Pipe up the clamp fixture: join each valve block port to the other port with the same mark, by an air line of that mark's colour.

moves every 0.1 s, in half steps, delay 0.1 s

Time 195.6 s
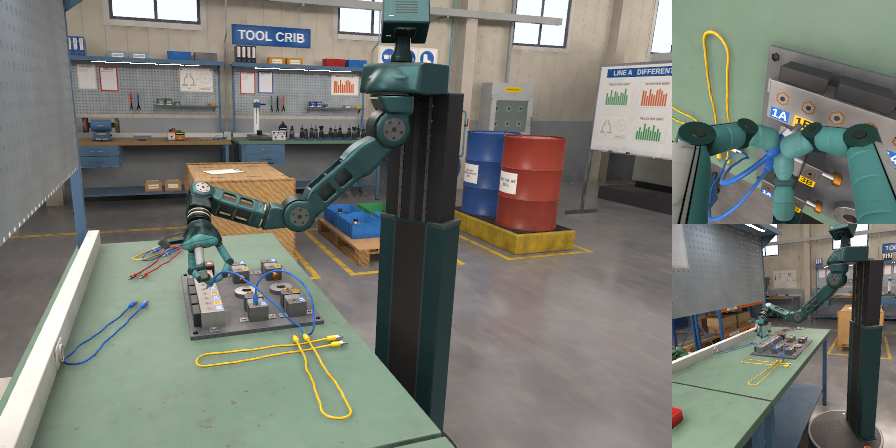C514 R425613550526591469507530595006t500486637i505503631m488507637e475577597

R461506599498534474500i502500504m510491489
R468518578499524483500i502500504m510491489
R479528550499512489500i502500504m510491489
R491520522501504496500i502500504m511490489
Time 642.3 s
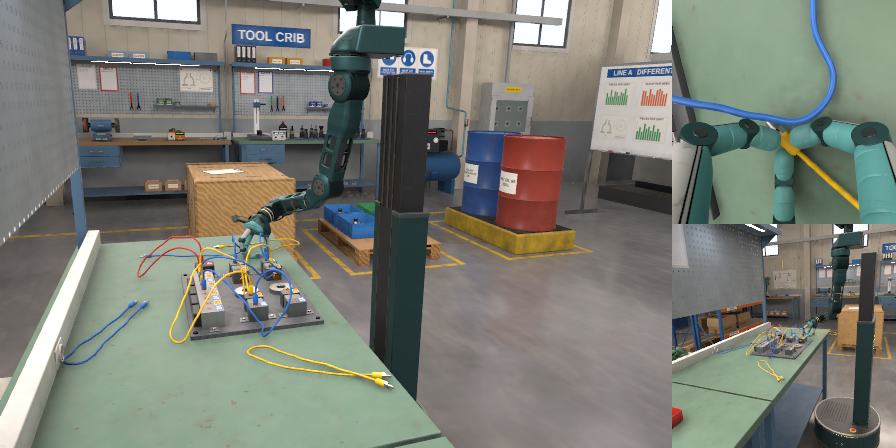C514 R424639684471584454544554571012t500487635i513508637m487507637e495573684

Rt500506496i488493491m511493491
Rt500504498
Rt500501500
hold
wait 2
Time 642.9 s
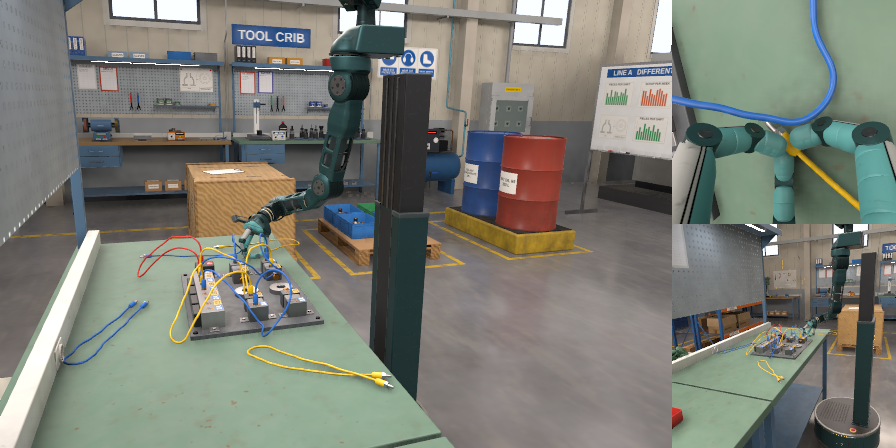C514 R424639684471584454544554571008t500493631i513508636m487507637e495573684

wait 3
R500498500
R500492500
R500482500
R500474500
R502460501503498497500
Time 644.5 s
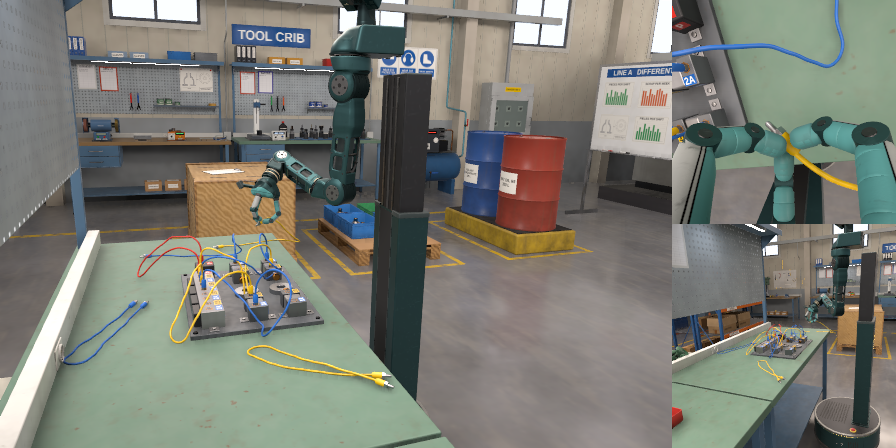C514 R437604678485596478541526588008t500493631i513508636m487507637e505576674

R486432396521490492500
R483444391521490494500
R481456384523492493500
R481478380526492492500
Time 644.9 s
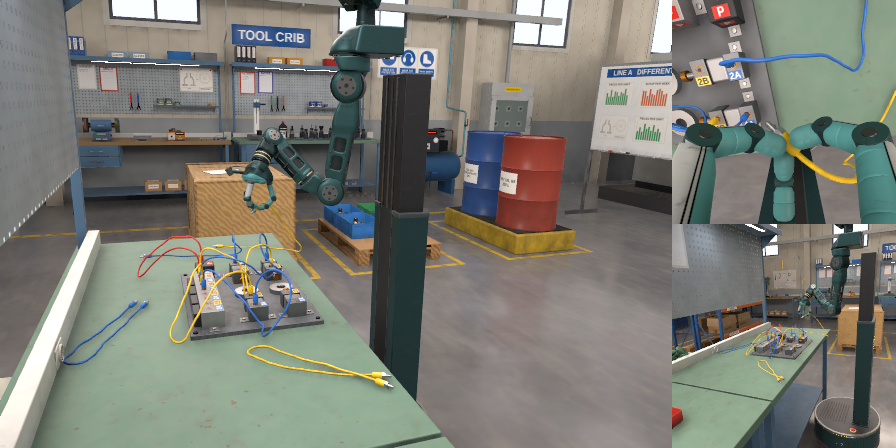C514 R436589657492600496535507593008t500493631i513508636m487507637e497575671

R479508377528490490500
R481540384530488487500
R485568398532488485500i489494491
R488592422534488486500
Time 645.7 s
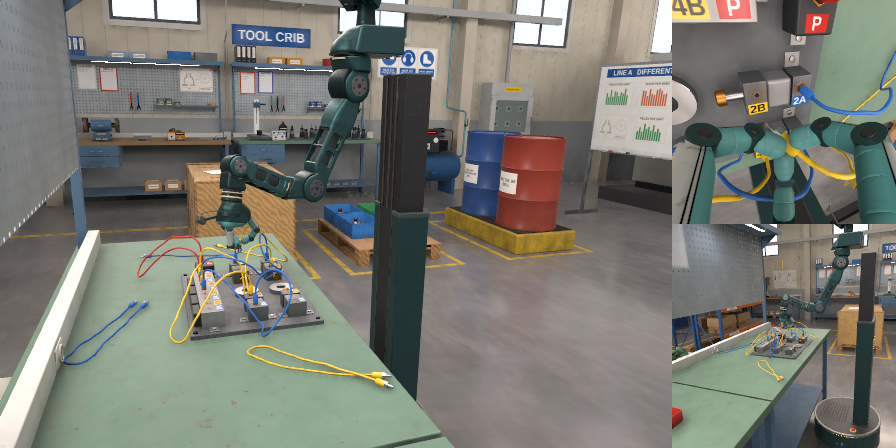C514 R430611619508590543518456588007t500493630i512507636m488507637e480567648

R499524502504498499500
hold
hold
hold
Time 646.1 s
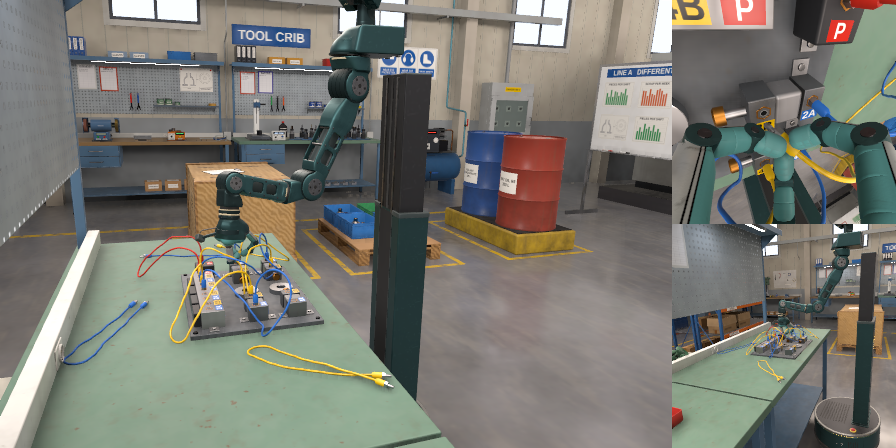C514 R430618619508586550515449585007t500493630i512507636m488507637e479566646

hold
hold
hold
hold
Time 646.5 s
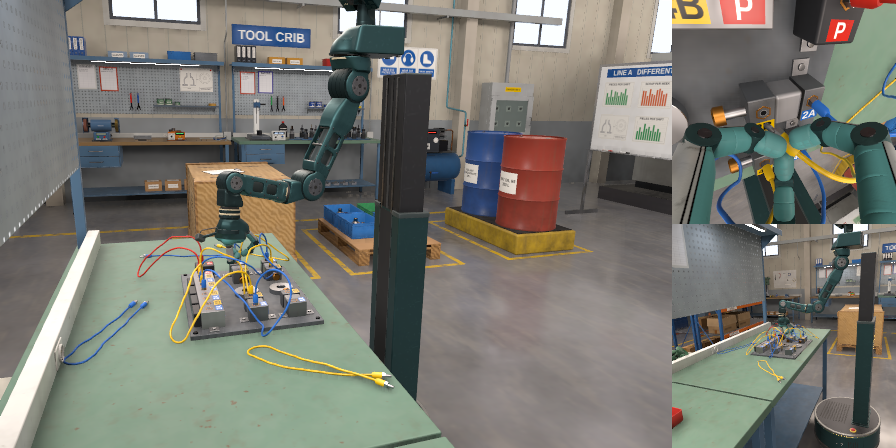C514 R430618619508586549515450585007t500493630i512507636m488507637e479566646

R501512504509500499500
R502524507518500497500
R501522503
R501516498504500499500
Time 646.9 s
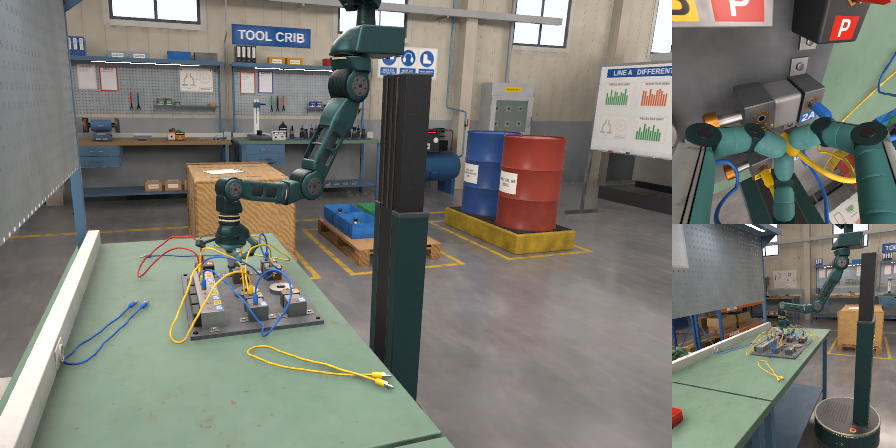C514 R430621620509582556514443581007t500493630i512507636m488507637e479565644

R500512500
R500508500
hold
hold
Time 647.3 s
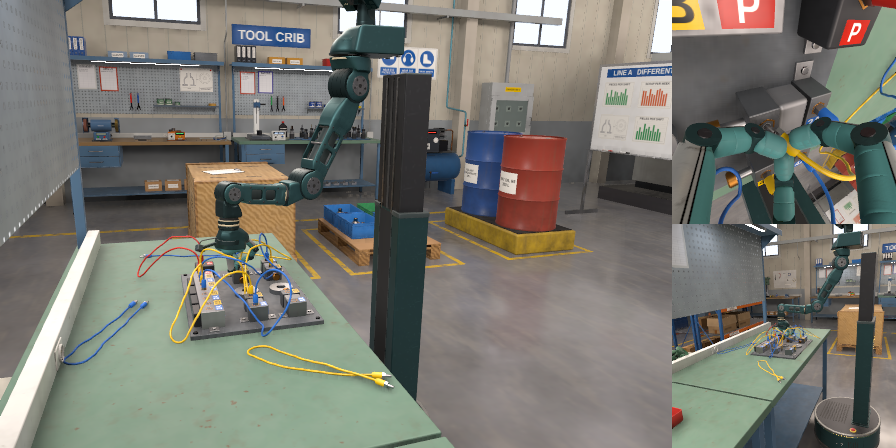C514 R430623620509582557514443581007t500493630i512507636m488507637e478565644

hold
hold
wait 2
R499500497496500501500
R497500495491500501500
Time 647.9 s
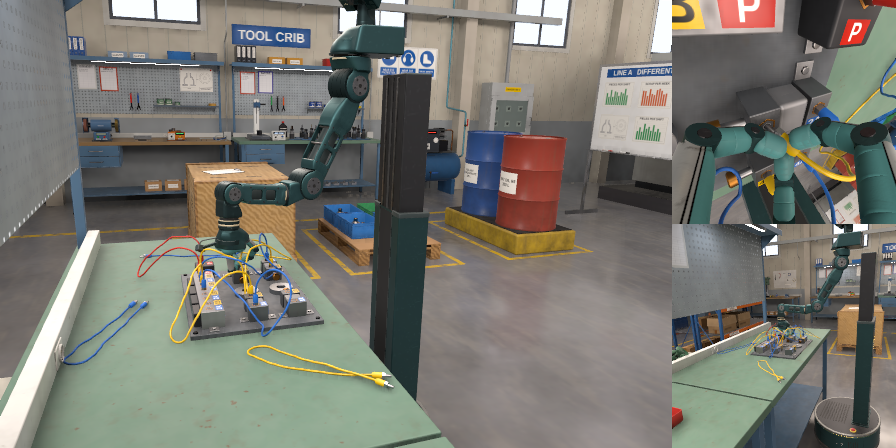C514 R430623620509582557514443581007t500493630i512507636m488507637e478565644

R499500491489498503500
R497500489489498503500
R497500489487500502500
R497502489485500501500
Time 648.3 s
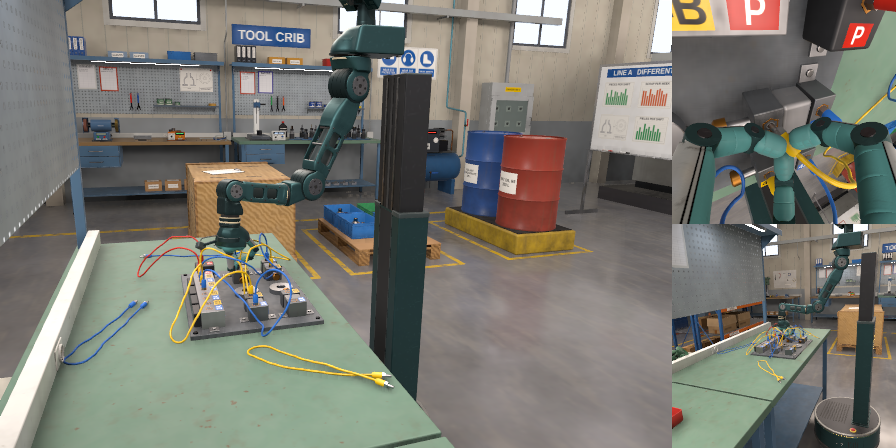C514 R430623619508586551514449585007t500493631i512507636m488507636e479566646

R497504489484500503500
R497504491486500504500
R497504495492500499500
R497502497497500497500
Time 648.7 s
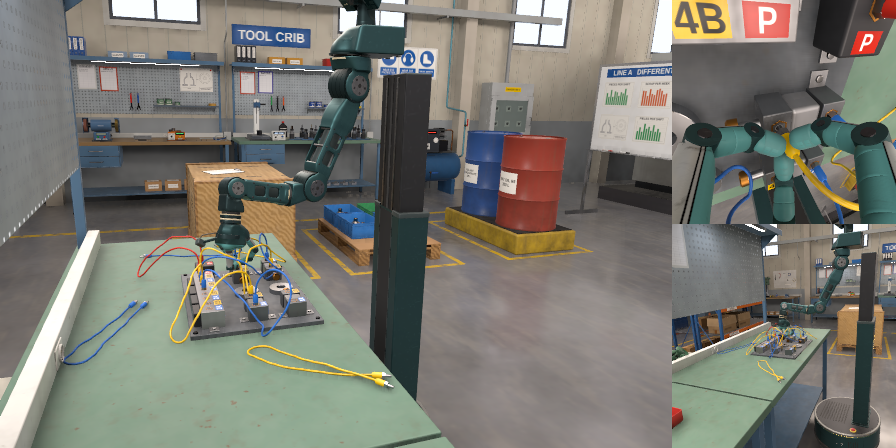C514 R430623617507591541515458590007t500493632i513507636m488507636e481568648

hold
hold
hold
hold
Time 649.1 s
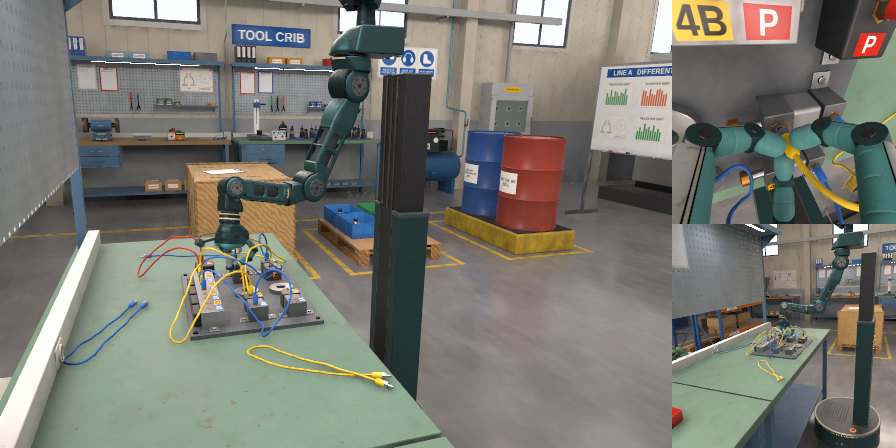C514 R430624617508591540515459590007t500493632i513507636m488507636e480567648

R500500500500500500500
hold
R499500497
hold
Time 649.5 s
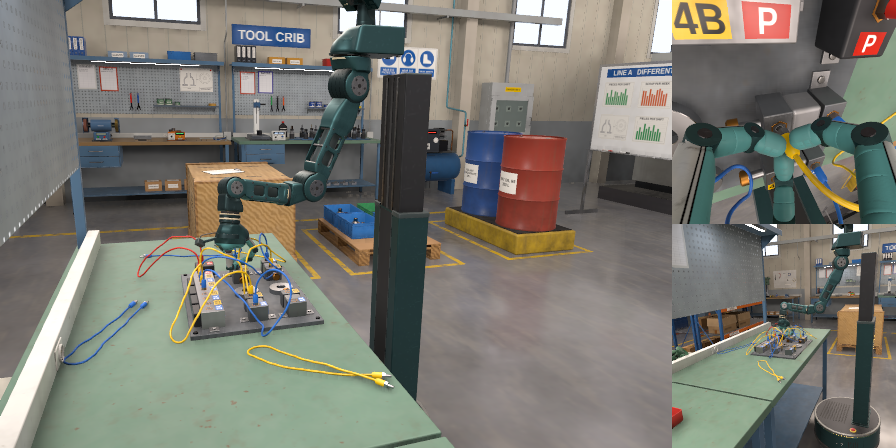C514 R430624617508591540515459590007t500493632i513507636m488507636e481568649

hold
R499500496
R500500494
hold
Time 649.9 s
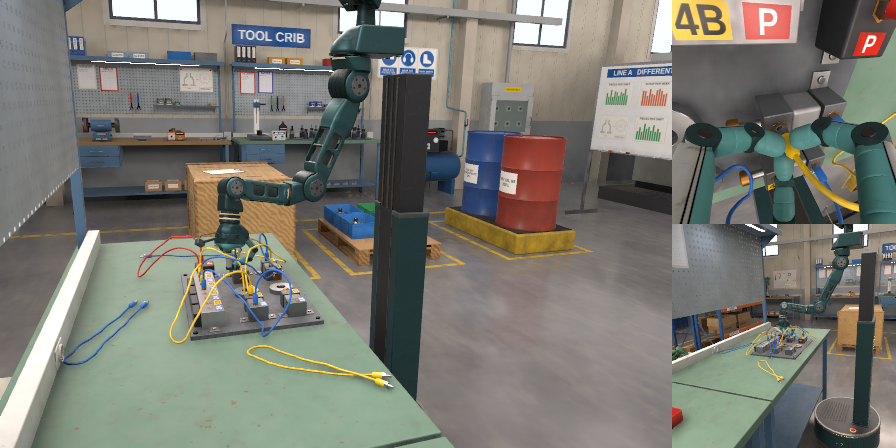C514 R430624617508591540515459590007t500493632i513507636m488507636e480567648

R499502496
hold
hold
hold
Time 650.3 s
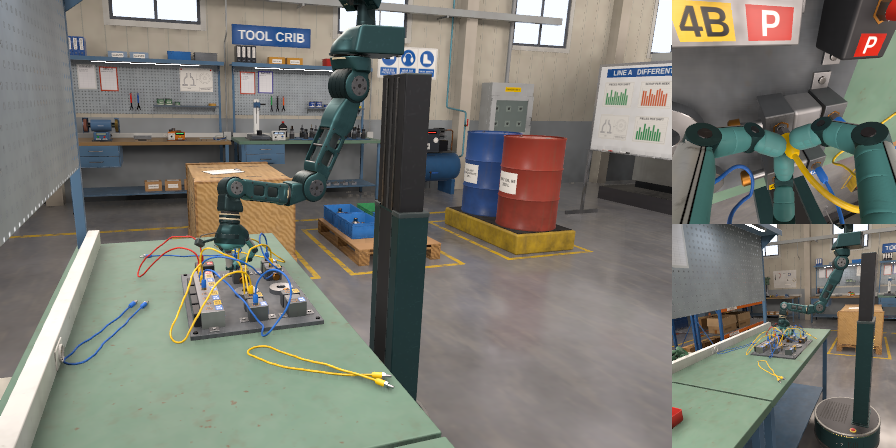C514 R430624616508591540515459590007t500493632i513507636m488507636e480567648

hold
R500500500
hold
hold
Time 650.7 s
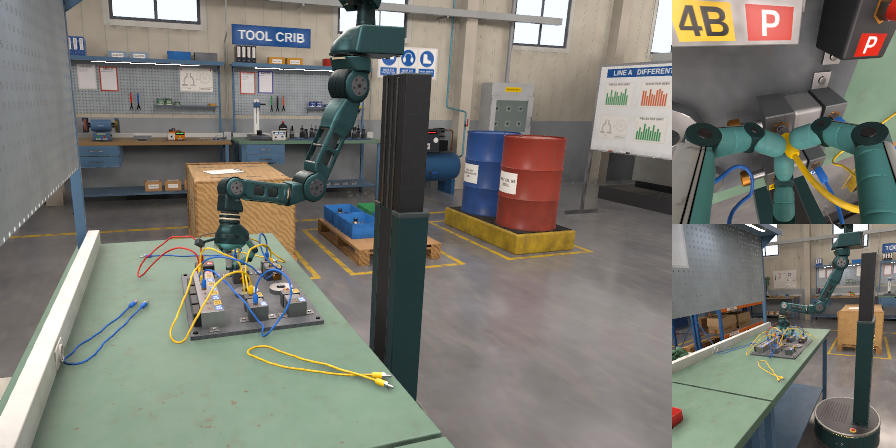C514 R430624617508591540515459590007t500493632i513507636m488507636e480567648

R499500497
R500500500
hold
hold
hold
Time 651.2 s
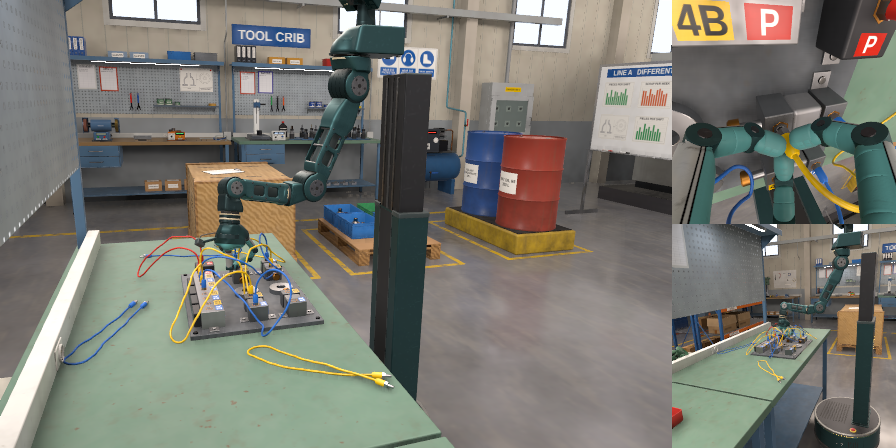C514 R430624617508591540515459590007t500493632i513507636m488507636e481567648

hold
Rt500499501i491495493m509495493
Rt500495503i496498497m503498497
Rt500492505i501500500m499501500
Rt500493504i501501500m498501500
hold
Ri501500500m499501500
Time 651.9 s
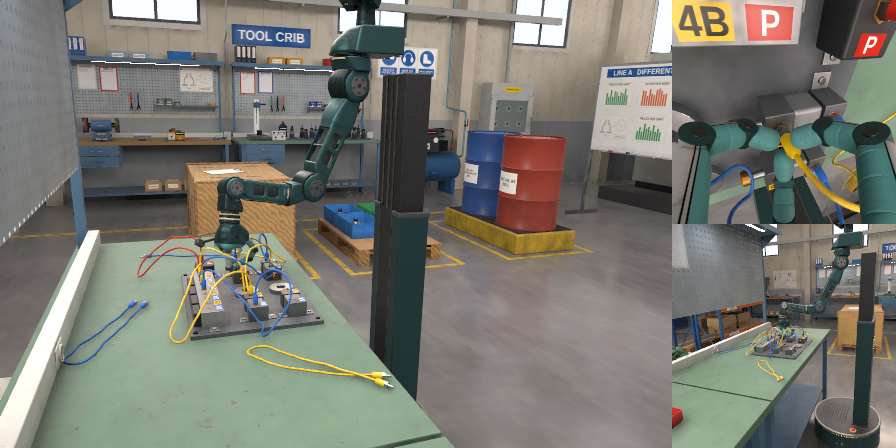C514 R430624617508591540515459590014t500486636i514508636m486508636e481567648

R499500502489500503500t500499500
R501500504473500506500
R502500507464500507500
R502498507463500509500
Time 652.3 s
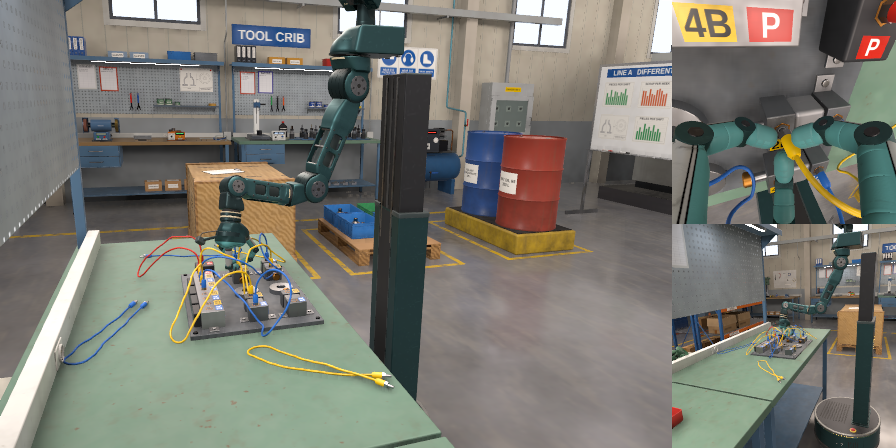C514 R429624616506595531516468594017t500484636i514508637m485508636e483569652

R502498507463500509500
R502500507466500508500
R501502504477500505500m501500500
hold
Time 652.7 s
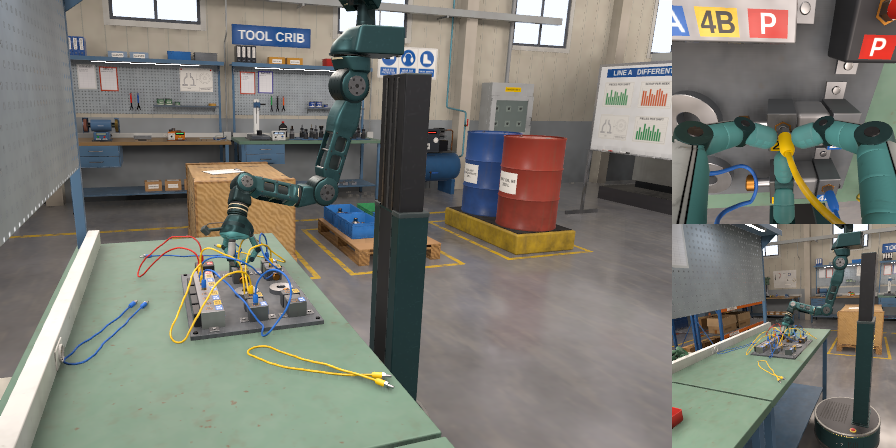C514 R430624617501600504517496599017t500484636i514508637m485508636e491573661

hold
hold
hold
Rt500504500i496498500m504498500
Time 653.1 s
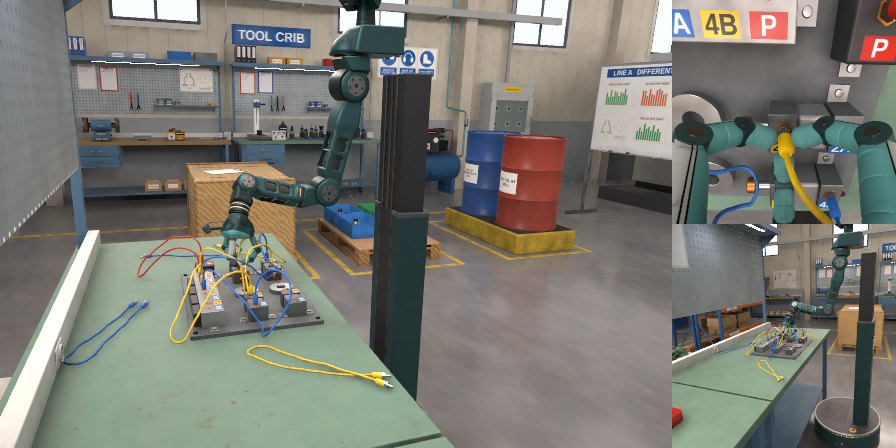C514 R430624617500600500517500599016t500484636i514508637m486508636e492574662

Rt500505500
Rt500505500i496497500m504497500
Rt500505500i500500499m500500499
Rt500505496i492495494m508495494
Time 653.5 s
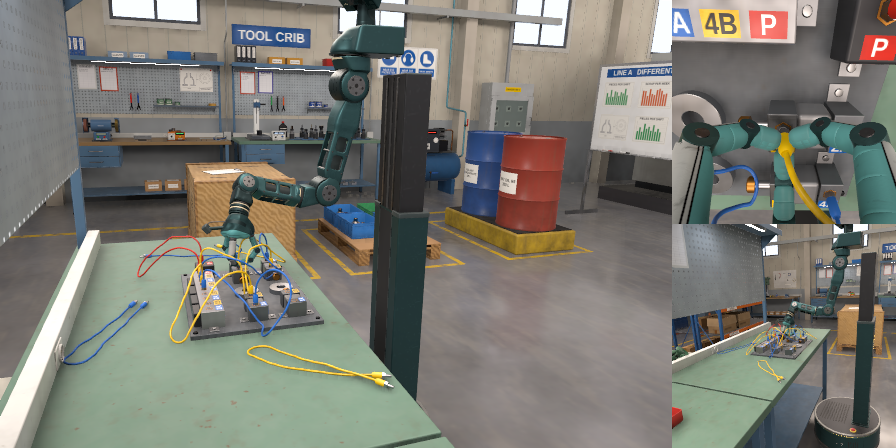C514 R430624617500600500517500599010t500488637i512507637m488507637e492573662

Rt500511490i482490485m517490485
Rt500517484i475486475m524486475
hold
hold
Ri476486476
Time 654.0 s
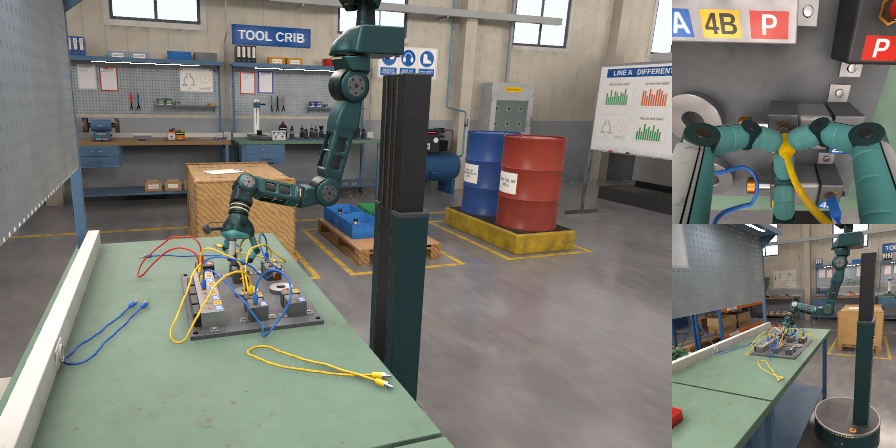C514 R430624617500600500517500599008t500489636i511507636m489506636e492574662

R500500500
R502506501m524487476
R502514501501500498500
R503520503501500496500
R503524503
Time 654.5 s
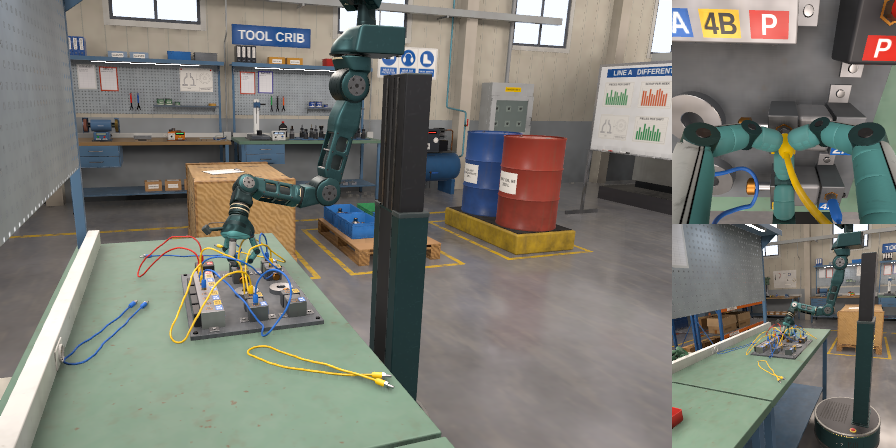C514 R430625617500600500517500599008t500489636i511507636m489506636e492573662

R505528504501500496500
R507530504502500494500
R507534504
R509538505504500495500
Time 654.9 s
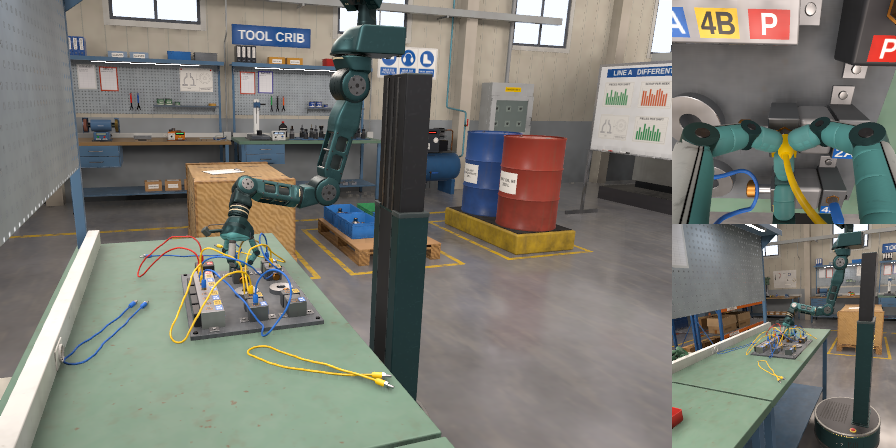C514 R430626617501600500517500599008t500489635i512507635m489506635e491573662

hold
R506530506t500517487i476486479m524486479
R505516504501500498500
R503506503499500502500
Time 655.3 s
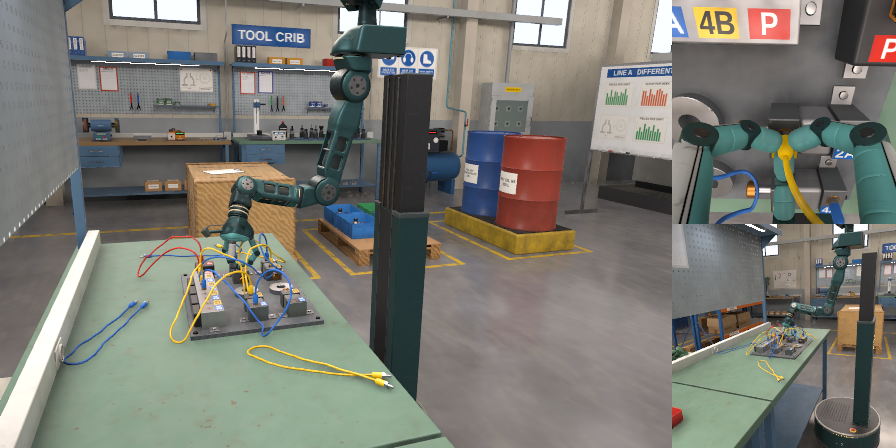C514 R430626617501600500517499599008t500489635i512507634m489506635e491573661

R501506503
R501506503
hold
hold
